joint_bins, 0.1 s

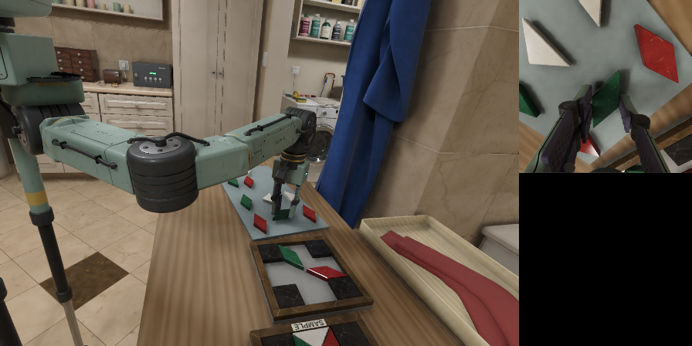R joints 56 91 -84 93 91 -96 -9, 763 -88 38, 0 0 -100, 73 -68 0, 33. Torso joints 621. Base. Camera 468 -664 422, 31 86 -40, 95 -30 10

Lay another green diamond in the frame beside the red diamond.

130 130 131 126 130 126 126 54 128 128 128 128
